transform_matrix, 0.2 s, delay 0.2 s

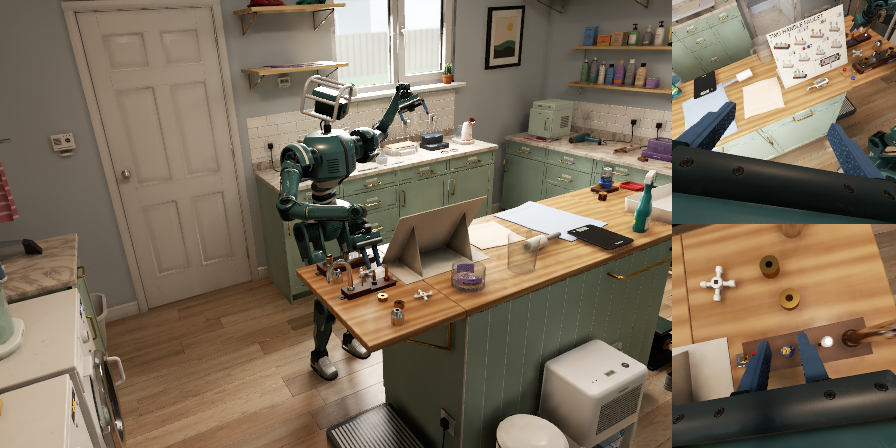R 639 -316 981, 51 -14 -85, -24 -97 1, 32. L 204 431 1379, 73 -37 -57, -63 -69 -36, 110. Base. Camera 1794 -1426 1811, -72 58 -38, 65 76 -6
right matrix: 0.826 -0.240 0.510 0.639 -0.197 -0.971 -0.137 -0.316 0.528 0.012 -0.849 0.981; gripper: 0.032
left matrix: 0.259 -0.631 0.731 0.204 -0.623 -0.687 -0.373 0.431 0.738 -0.359 -0.571 1.379; gripper: 0.110
base: 0.000 0.000 0.000

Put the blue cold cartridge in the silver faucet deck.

right matrix: 0.826 -0.240 0.510 0.639 -0.198 -0.971 -0.136 -0.314 0.528 0.012 -0.849 0.963
left matrix: 0.259 -0.631 0.731 0.204 -0.623 -0.687 -0.373 0.432 0.738 -0.359 -0.571 1.379
